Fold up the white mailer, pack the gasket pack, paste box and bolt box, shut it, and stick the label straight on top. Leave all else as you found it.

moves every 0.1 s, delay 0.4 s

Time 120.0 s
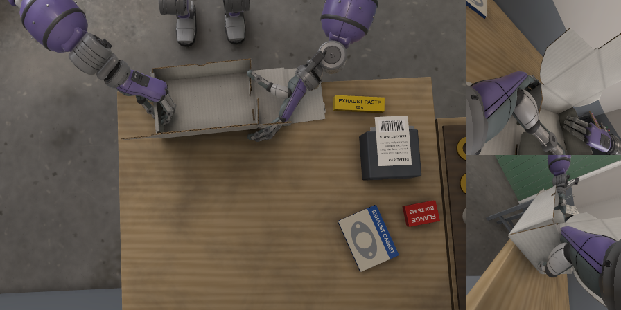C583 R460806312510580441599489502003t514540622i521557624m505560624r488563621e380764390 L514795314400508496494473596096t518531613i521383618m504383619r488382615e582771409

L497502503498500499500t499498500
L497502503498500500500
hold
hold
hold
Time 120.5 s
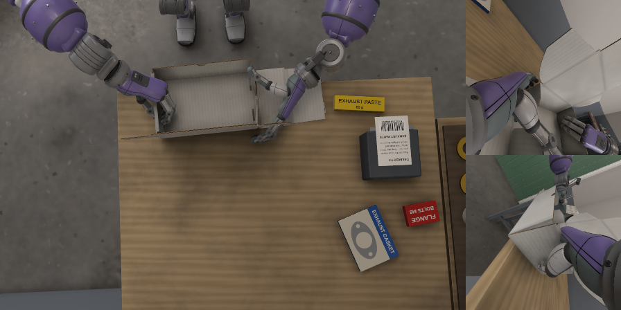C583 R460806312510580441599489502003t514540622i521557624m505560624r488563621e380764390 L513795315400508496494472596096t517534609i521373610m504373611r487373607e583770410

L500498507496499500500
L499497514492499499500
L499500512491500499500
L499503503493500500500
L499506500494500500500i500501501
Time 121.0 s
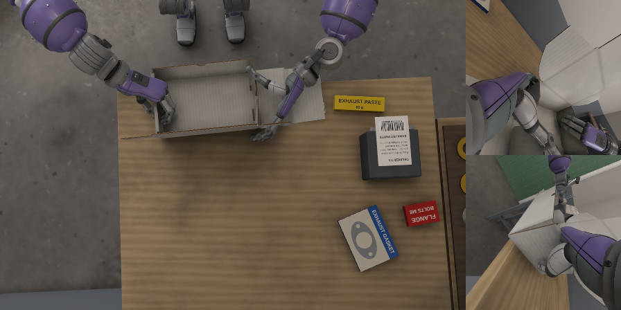C583 R460806312510580441599489502003t514540622i521557624m505560624r488563621e380764390 L513795317400507495494475597096t515533609i521373609m504373611r487372607e582772412

L499507501494500499500
Lt496500500i500502501
hold
Lt491499500i500503502
Lt490499500
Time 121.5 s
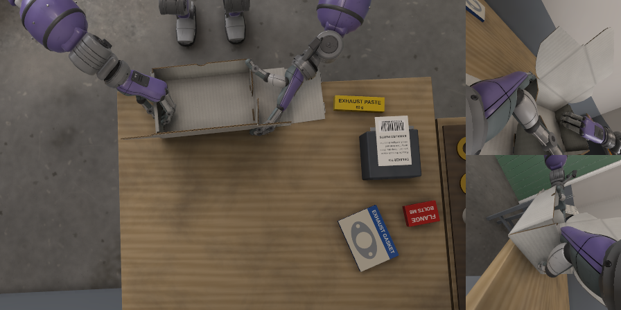C583 R460806312510580441599489502003t514540622i521557624m505560624r488563621e380764390 L513795320400508494493488599096t520534609i521372609m504373611r487372607e578776417

Rt508532482i499481491m500491496r500495498 Lt489499499
Rt507525488i499486494m500493497r500496499 Lt488499499
Rt506518492i501490496m500496498r500497499 Lt487499499
Rt506514495i503491497m500497499r500498499 Li500503502
Rt506511496i501493498m500497499 Lt487498500
Rt505509497i500495498m500497499r500498500 Lt487498500
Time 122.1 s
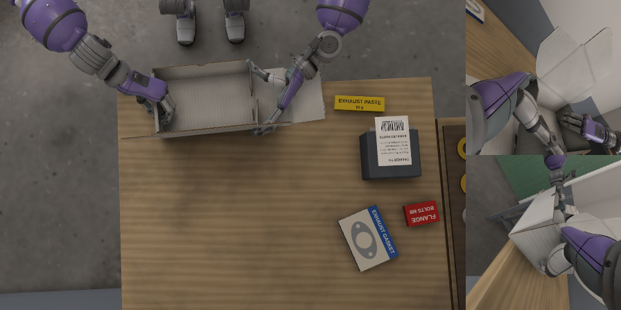C583 R460806312510580441599489502004t514540622i518558624m504560624r487563621e380764390 L513795320401508494493488599096t520534608i521372609m504373611r487372607e578776417

Rt505508498i499496499m500498500r500499500 Lt486498500
Rt505507498
Rt505506498i500496499 L499505500t492497503i500502501m500503503r500504503
Ri500496499m500498499 Lt496495504i500501500m500505504r500505504
Rt504505498 L500505499t497495504r500505504
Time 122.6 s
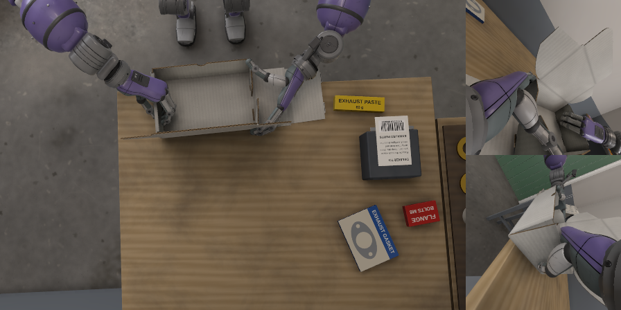C583 R460806312510580441599489502005t514539623i521558625m504561624r487564622e380764390 L513795320401508494493487599096t518534609i521373609m504373611r487372607e579776417

Ri500497499 L501504499498501500500t495495503i500499500m500502501r500500501
Rt503505499 Li500499499m500499499r500499499
Rr500499500 L501503499i500499499
Rm500499500 L502503499t494497502
Lt494495503i500504503m500503502r500501501
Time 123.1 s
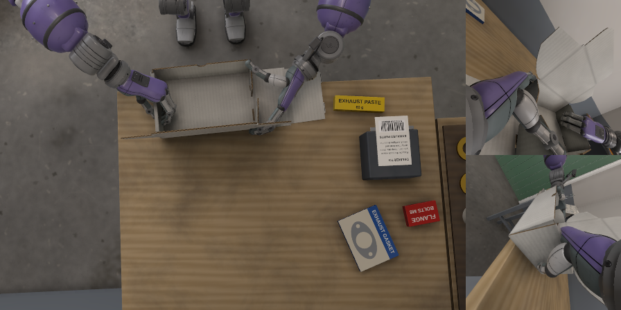C583 R460806312510580442599489501006t515539623i521558625m504561624r487564621e380765390 L513795320400508494493488599096t522531612i521374609m504376614r488376611e578776417

Lt495481509i500512507m500508503r500503502
Rm500498499 Lt496467512i499519509m500512504r500505503
L499503499t497466511i499518507m500512503r500506503
Lt496472506i500514505m500509503
Lt495482503i500510504r500503502
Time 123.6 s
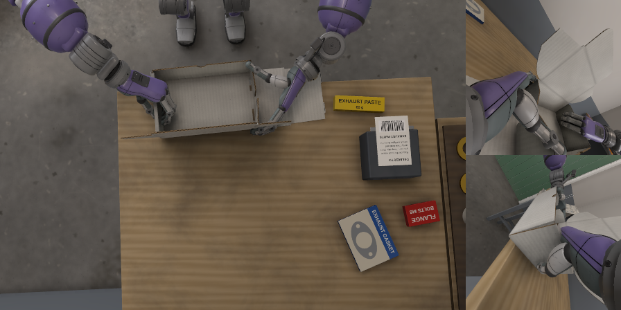C583 R460806312510581442599489501007t515539623i521559625m504562625r487564622e380765390 L514795320400508495494488599096t522526615i521376611m504377614r488376610e578776417

Lt494493500i500507503m500504502
Rt501505498 Lt494504499i500503502m500502502
Lt495515497i500499501m500500502
L499501501502501500500t496516498i500497500m500498501r500499500
L499499501506501501500t494523496i500491497m500493498r500496498
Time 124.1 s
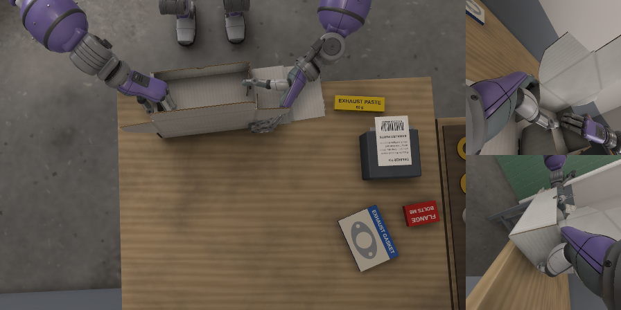C583 R460806312510581442599489502007t515538623i521558625m504562624r487564622e380765390 L514796319400508494493489599082t521487626i521393619m504389618r488382614e578777417

L500498501509500501500t494532490i500486493m500488494r500493495
L500496500510500501500t495531487i500485492m500487492r500492495
L500496499508500501500t496523487r500495496
Lt498510492
Lt500503497
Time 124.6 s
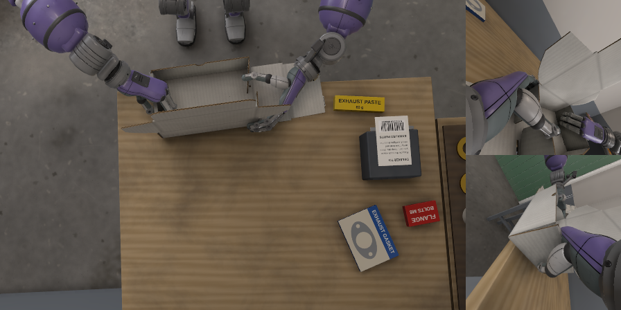C583 R460807312510581442599489502007t515539623i521559625m504562624r487565622e380765390 L514795320400507495494482598096t518511622i521384617m504383618r488379612e581774416

Lm500499500
hold
Lt500499501
hold
Rt500503500i500498500m500499500
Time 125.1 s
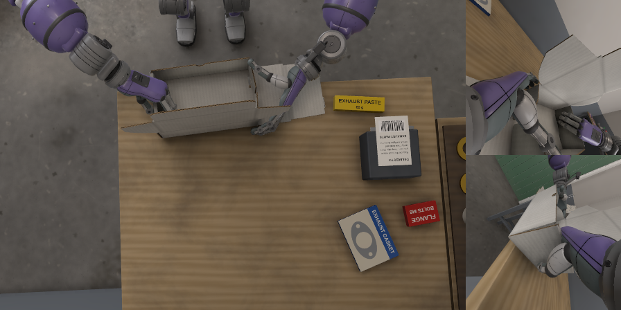C583 R460807312510581442599489502007t515539623i521559625m504562624r487565622e380765390 L514794320400507496494475597096t515533610i521375611m504374612r488374608e583771415

R498506500t500501500i500499500m500499500r500499500
Rt500499500i500501500m500501500r500501500
Rt500498500i500502500m500502500r500502500
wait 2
Rr500499500
Rm500498500r500498500
Rm500497500
R499505500r500498500
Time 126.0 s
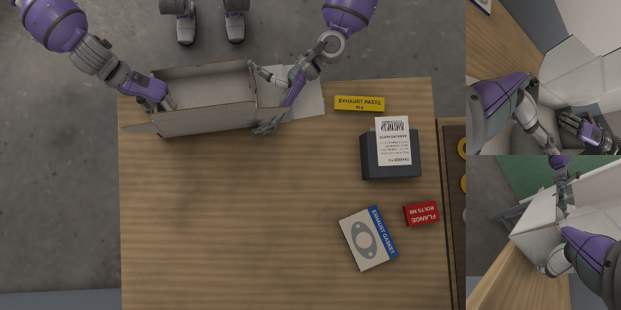C583 R460807312510581442599489501011t514536623i521561625m504564625r487566622e380765390 L514794320400507496494475597096t515532611i521375611m504374612r488374608e583771415

R499503500
R499502500m500498499r500498500
Rm500498499
Rm500498499
Rr500499499
Rm500498499
Rt500497500i500503500m500502500r500503499
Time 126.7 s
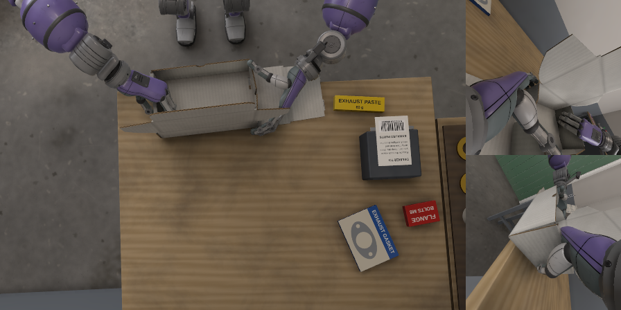C583 R460806312510581442599489501010t514536623i521561625m504562625r487564622e380764390 L514794320400507496494475597096t515532611i521375611m504374612r488374608e583771415

Rr500504500
Rm500503500
R500503501t501497500i500502500m500502500
Rt501496500i500502500m500502500
Rt501496501m500502501r501500500
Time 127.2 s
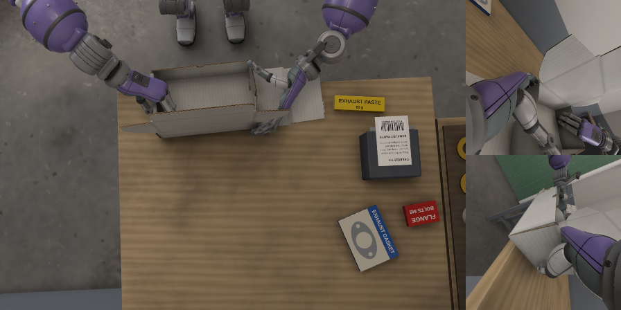C583 R460806312510581442599489501012t514535624i521562625m504562624r487565621e380764390 L514794320400507496494475597096t515532611i521375611m504374612r488374608e583771415

Rt500496501
Ri500501500
hold
R500504500
R500506500
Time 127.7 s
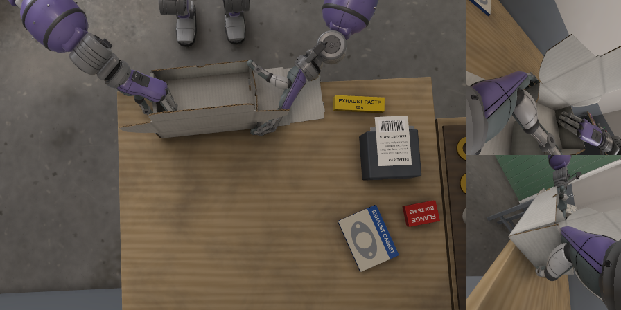C583 R460806312510581442599489501023t515528624i521566625m504566625r488567622e380765390 L514794320400507496494475597096t515532611i521375611m504374612r488374608e583771415

R500509500
R500511501
R500513501
R499515500
R499516500
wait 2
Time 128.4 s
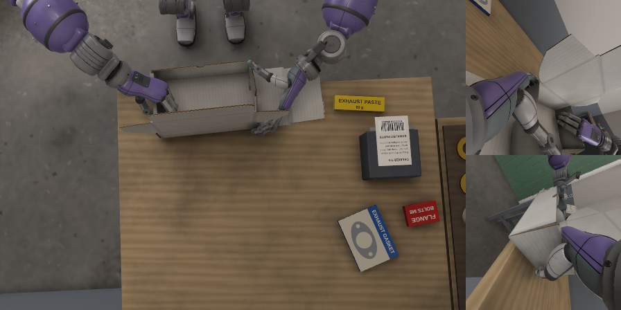C583 R460807312510581442599488501023t515528625i521566625m504566625r488567622e381765390 L514794320400507496494475597096t515532611i521375611m504374612r488374608e583771415

hold
R497499502497494505500t500495500i500504500m500505500r500504500 L519499499t500495503i500505504m500505504r500504504e507493503
R497482504496490508500t500490500i500510500m500510500r500509500 L538498499500499499500t500490506i500511508m500511508r500510508
R498463505496492506500t500489500i500510500m500511500r500510500 L545499502496494497500t500488508i500512509m500512509r500512509
R500452507m500507500 L538502508492489496500i500513508m500512508r500513508
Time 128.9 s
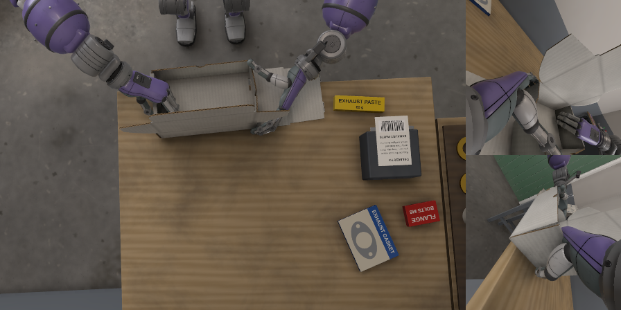C583 R461808312510582443599488501023t515528625i521566625m504566625r488567622e381765390 L514794320400507496494475597096t515532611i521375611m504374612r488374608e583771415

R501449506500501500500 L535503510490486495500i500513507m500512507r500513506
R503455504502505499500 L532504510490486494500t500498501i500513505m500512504r500513504
R508471500506509499500 L526505515490486495500t500497501i500512503m500512502r500511502
R512489498509513499500 L518506523491486496500t500493503i500509501m500511500r500510501
R514497498510515499500 L505506532494487498500t500491504i500509500m500512500r500512500
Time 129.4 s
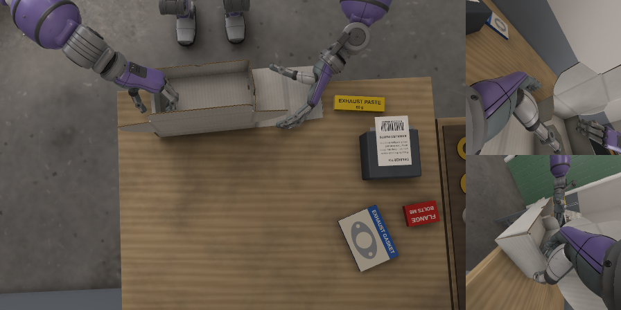C583 R460790315509581442599496510045t515517625i521577625m504577625r488578622e377757386 L533794322402511482480484597096t515519619i521391622m504389623r488390620e586770425

R514498498510516498500 L494506537496489499500t500490504i500512500m500512500r500512500
R514497498510516498500 L487505539497491500500t500491502i500512500m500512500r500512500
R513498497510515499500 L486505538497491500500t500492501i501506500m500505500r500505500e468506546
R514499498510515498500 L486506538497492500500t500492500i501505500m500505500r500505500
R514502499510516498500 L486508537498492500500t500489500m500503500
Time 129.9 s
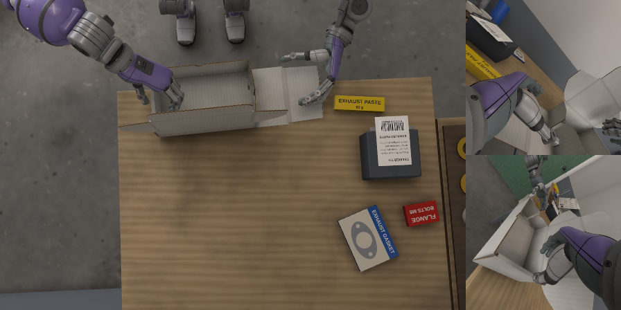C583 R465782315499589454599494487046t515516625i521577625m504577625r488578622e384758379 L540797334410514458457499590087t515510623i520409625m504408625r488409622e578775448

R513505501508516497500 L487514533498493501500t500488500i500502500
R512508503507516496500e513507496 L489523527499494501500t500499500i500501500m500501500
R512511504507516495500 L490531517t500490500i499507500m500504500
R512511504507516495500 L491535506500499500500t500498500i499500500m500501500
R512512504507516496500 L493534493t500496500i500499500
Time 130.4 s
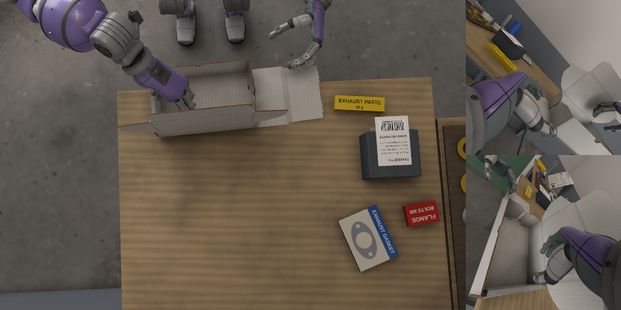C583 R472782315492596472591496458046t515516625i521577625m504577625r488578622e394761373 L534801353418512444444503583063t515495624i521418625m504417625r488417622e556778471

R512511504507516496500 L495527483500500500500t500499500
R512511503506516495500 L498515472m500499500
R511512503506516495500 L500505467e511511472
R511515503507516496500 L501500477e511506482
R511521503507515496500 L501500491e506502493
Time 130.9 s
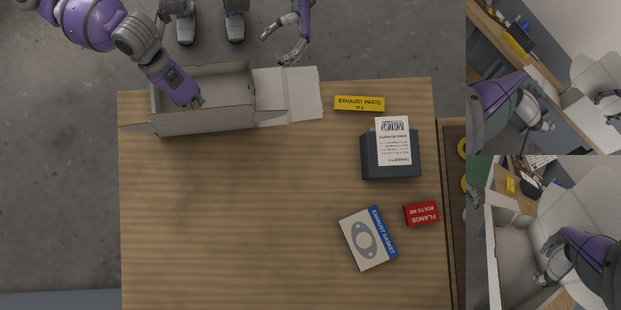C583 R478788318494599487574496433046t515516625i521577625m504577625r488578622e402767373 L530817354420511441441503581057t515490625i521418625m504418625r488417622e540785468

R508534502504511497500
R504543502
R501535501500501500500
R500520500
R500511499500500500500
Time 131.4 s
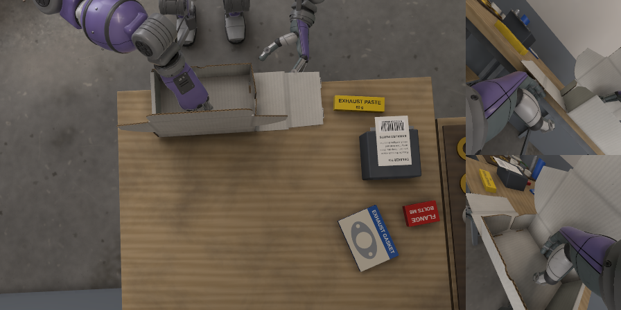C583 R484799320499600499553500415046t515516625i521577625m504577625r488578622e409774376 L530819344420512441441503581056t515489625i521418625m504418625r488417622e544788460

R500510500
R499510501i500501500
hold
R499510501t501502500
Rm500501500
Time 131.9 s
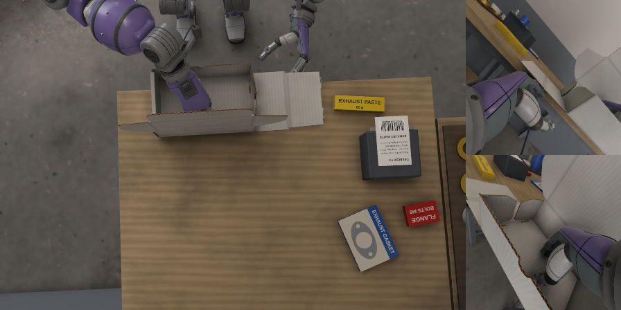C583 R485809320500600499552500415047t514515624i521576625m504577625r488578622e410777380 L530818345420512441441503581056t515489625i521418625m504418625r488417622e544788460

R499510501500500500500
Rt502503500
Ri500502501 L501498499t500498500i500503500m500503500r500503500
L502485497499503499500t500496500i500502500m500501500
Rt502504501i499503501m500501501 L503473496498505498500t501486499i500508500m500504500
L502475495494506494500t502476496i500513498m500507499
L500485495489506490500t500501500i500499500m500501500
Rt503505500m500499500 L498491495487505488500i500495500
L498491496486505487500i500491501
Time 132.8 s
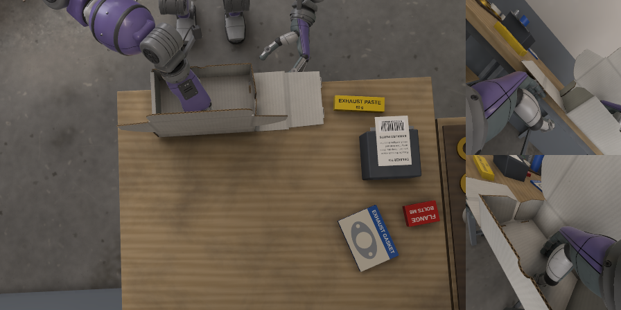C583 R485809320500600499552499415047t514515624i521576625m504578625r488578622e410777380 L530814344419512443443505582052t515487625i521421625m504420625r488419622e549786460

Ri500504500 L501491494486505487500i501493500
L503494493486506487500i501495500
Rt504505500i501504500 L506496492486506487500t500501500i501496500e504505483
L508497492487505487500i501497501e506504482
Rt504506500 L510497492487505487500e507503481
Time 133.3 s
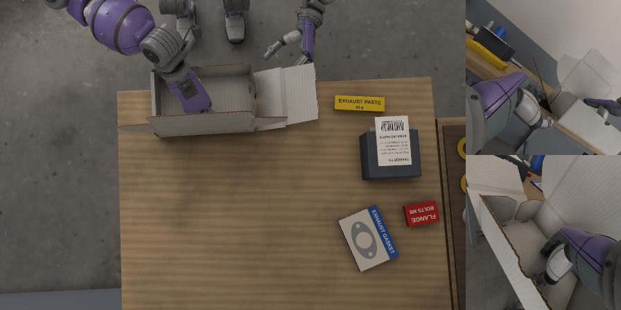C583 R485809320500600500552499415047t514515625i520577626m504578626r488578622e410777380 L530807343416517448455531584048t515484624i520422625m504421625r488420622e547789456

L510497491486505487500e507503479
Ri500502500 L509498491487505488500i501499500
Ri500501500 L509497491487505487500
L510497491487505487500i501500500
Rt504507500m500499500 L510496490487505487500
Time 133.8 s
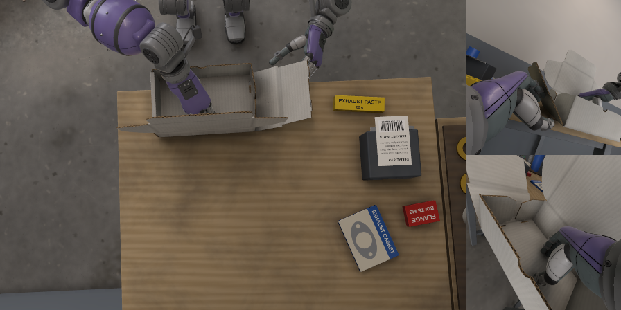C583 R485809320500600500552500415048t515515625i521578626m504578625r488578622e410777380 L534806339417525451474560576051t515485624i521419626m504421625r488420622e549791446

Rt504507499 L509495489487505488500
L508494489487506487500
L506492487487506487500
Ri500501500 L504491486487505487500
Rt504508500i500499500 L502490486487505487500
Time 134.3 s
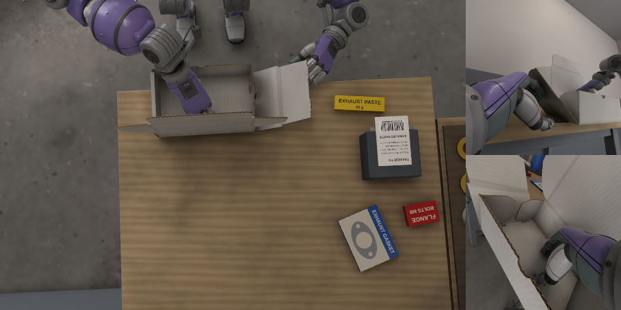C583 R485809320500600500552500415048t515515625i521578625m504577625r488578622e410777380 L539804335419533451496580560050t515485624i522420626m504421625r488420622e554791435

L502490485487505487500i500499499
Rt504509500 L503489485487505488500
L503489485487505488500
L502489485487505487500
L502489485487505487500i499498500
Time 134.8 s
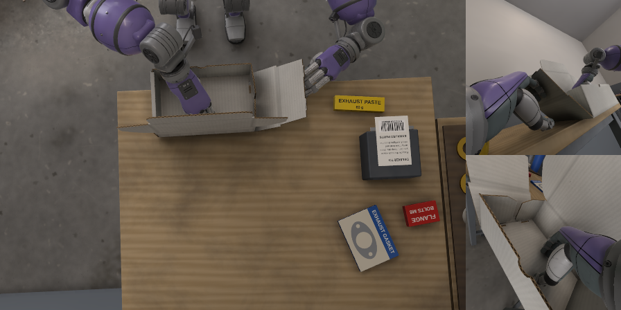C583 R485809320500600499552499415048t515515624i521578625m504577625r488578622e410777380 L541799329423539450521590538050t515485624i522421626m504421625r488420622e559789423

Rt505509499 L502488485487505487500i499498501
Rt505510499i500498500 L500488486488505488500t500501500i499497501m500499500
L488492491493503493500
L477497496497501499500e493504502
Rt503507500 L471500499500500502500
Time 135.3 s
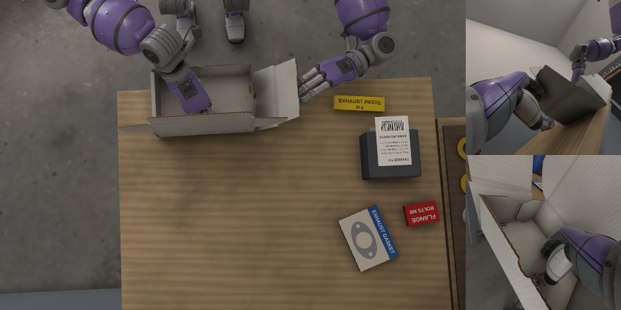C583 R485809320500600500552500415048t515515624i521578625m504577625r488578622e410777380 L543794321428544447545589513050t515486624i521421625m504421625r488420622e564785412

Rt502505500 L470500500t500503500i501496500m500497500r500496500
Rt501503500 L467502499500500499500
Rt500501500 L465504498500500495500i501496500
Rt499499501m500501500 L468505497501500490500t500504500i501494499m500496500r500496500
Rt498498501i500498500 L472505498501500485500i500496499m500497500r500497500
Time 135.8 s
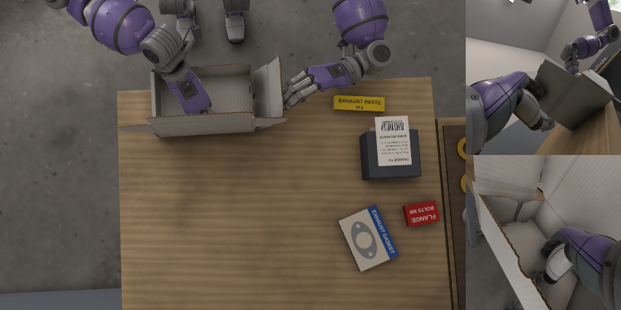C583 R485809320500600499552499415041t518521624i521578625m504577625r488578622e410777380 L534791318429544446551586503052t515486624i520419626m504420625r488420622e561786411

Rt498497501 L477506498501500484500t500507500i501490499m500494500r500494500
Rt498496501 L482508498501500485500t500505500
Rt497495501 L485508498501500485500i501495500
Rt497494501 L487507498501500486500t500496500i501505501m500503500r500503500
Rt496493501i500499500 L492507498501500486500t500494500i500507501m500502500r500506500
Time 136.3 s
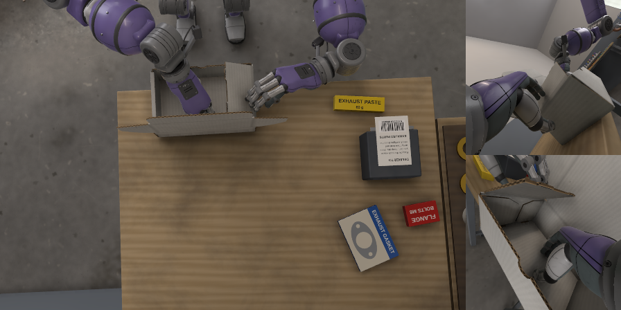C583 R485809320500600499552499415040t517522624i521577625m504577625r488578622e410777380 L518793318437556446564577504063t515491624i521412625m504415625r488414622e558788413

Rt496492501 L495508499501500485500t500492500i500509501m500502500r500506500
Rt496491501 L497507499501500485500t500493500i500507501m500502500r500505500
Rt496490500i500500501 L498508499501500485500t501494500i500506500m500503500r500504500
Rt495489500 L499511499501500484500t501495500i500505500m500504500r500504500
Rt495488500i500501500 L500514499501500483500t501495500i500505500m500504500r500503500
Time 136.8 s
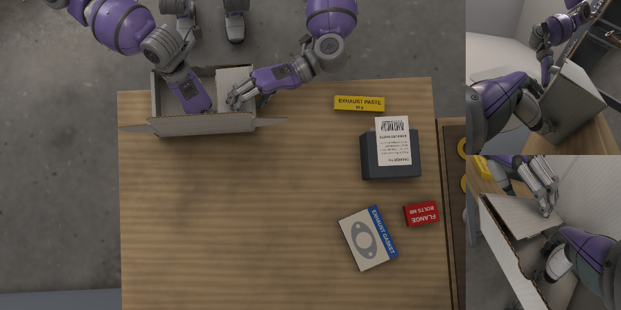C583 R485809320501600500552499415040t517521624i521576625m504577625r488578622e410777380 L512797317454571447582557505065t515491625i521411625m504413625r488415622e561786412

Rt496490501i500502500 L502513499501500486500t501495500i500505500m500504500r500504500
Ri500502500 L504509499501500490500i500506500m500504500r500504500
Ri500502500 L504507500501500494500t500496499i500506500m500504500r500504500
L504507500500500494500t500495499i500507500m500504500r500504500
Ri500502500 L503504500499500494500t500494499i500507500m500504500r500504500
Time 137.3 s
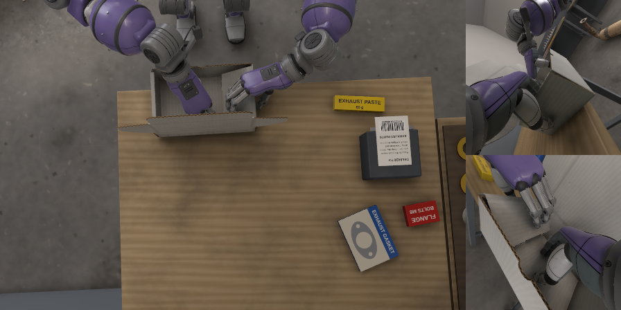C583 R485809319501600499552499415045t514516624i521576626m504577625r488578622e410777380 L513802317476582448595532506052t515484624i521417625m504418625r488420622e565783409

Rt500498500i500501500 L503500500498499494500t500494499i500507499m500504499
Rt502506500i500497500m500499500 L503498500497499494500t500493499i500508499m500504499r500503500
Rt503514498i500494499m500497499 L503498500497499494500t500493499i500509499m500504499r500503500
Rt503521497i500490499m500495499 L502498499t500493499i500509499m500504500r500503500
Lt500493499i500509499m500504500r500503500
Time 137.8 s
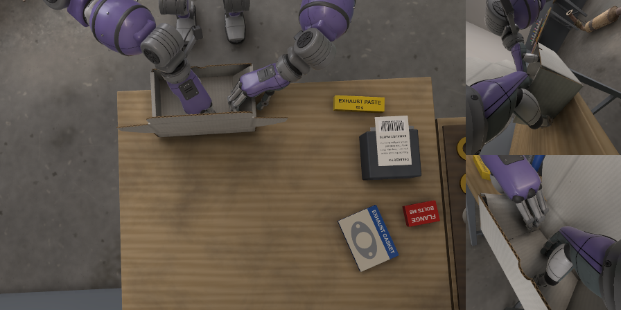C583 R485809320500600500552500415050t513512625i521577625m504577625r488578622e410777380 L515805317486584448598520506039t516477623i520423625m504424625r488427622e567782409

Rt502516498i500495499m500498500 Lt501493499i500509499m500505500r500504500
Rt501505500i499500500m500501501 Lt501492498i500509498m500505499r500504500
Rt500496501i500503501m500502501 L501500500500500499500t501491497i500510498m500505499r500504500
R498509502t500493502i500504501m500503501 Lt501489497i500511498m500505499
Rt500492502 Lt501488496m500505499r500503499
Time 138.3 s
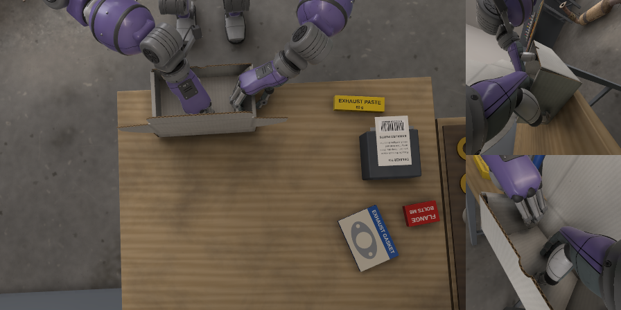C583 R485809320500600499552499415030t515527623i521570624m504573624r488578622e410777380 L516804317492583445599514507023t516468622i521430625m504430624r488431622e568782410

Rt500490502i500505501m500503501 Lt501487496i499512497m500505499r500504499
L501501499499500499500t501485495i499513497m500506499
Rt500489502i500506501m500503501 L501501500498500498500t501484494i499514496m500507498
L502501500498500497500t501482494i500515496
L502501499498500496500t501481493m501507498
Rt500491502 L502500499498499496500t502480493i500516496m501508498
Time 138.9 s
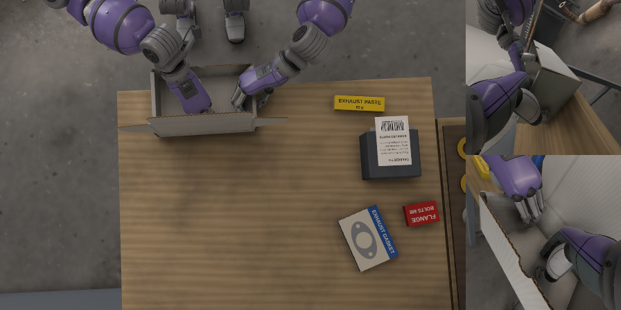C583 R485809320501600499552498415028t515529622i521570624m504574624r488578622e410777380 L516804317493583445599513507020t516466622i521432625m504433625r488434622e568782410

L503500500498499497500t501479492i499517495r500504499
Rt500492501 L503499500
L503497499t501477490i499519494m500509497
L502495499
L502494499t501474488i500521493m500511496r501504499
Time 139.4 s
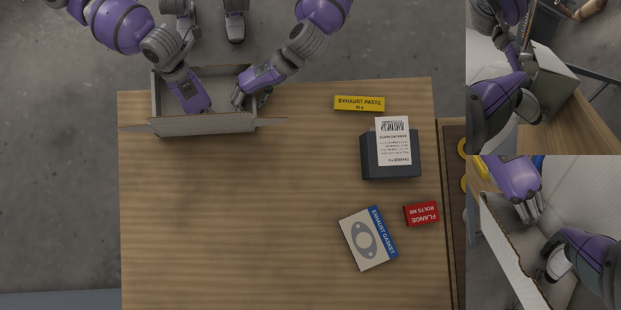C583 R485809320501600499552499415035t515524623i521574625m504575625r488578622e410777380 L516804318497581442599508506019t517466623i521432625m504433625r488435622e568782410

Rm500502500 L502494498
L501494498t501473488i499519494m500510497r500504499
Lt501473487r500504499
Lt501474487i499513496m500507498
Lt501472486i499514495m501508497r500504499
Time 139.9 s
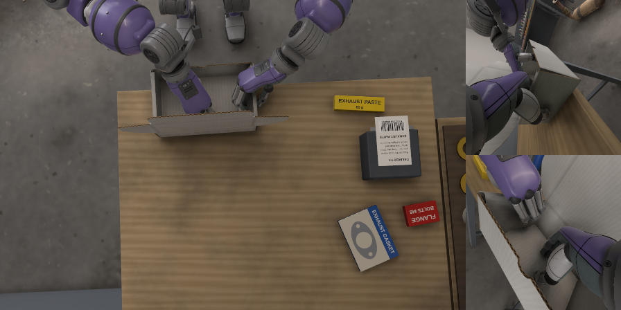C583 R485809320501600499552499415040t514520623i521575625m504575625r488578622e410777380 L517803318498581442600507506013t517464622i522436625m504436625r488437621e569782410

Lt501470485i499516494m501509497
L498498500t501469483i499517493m501510496
L498501500t501467482i499518493m500511496r501505498
L499505500499500502500t502466481i498519492m500511495
L499508500t502465480m500511495
L499511500500500502500
L499514499
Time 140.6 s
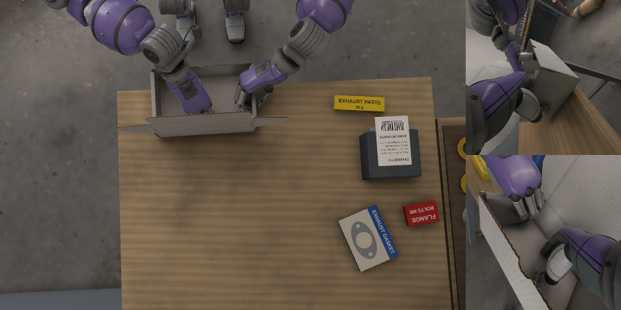C583 R485809319501600499552499415041t514520623i521575625m504577625r488578622e410777380 L517803317498581442600507507004t517460622i522442624m505441624r487440621e569781410

L499516499
L499516498t507466481i504521491m501512495
hold
hold
L499513498t508468483i504519492m501511495r500504499
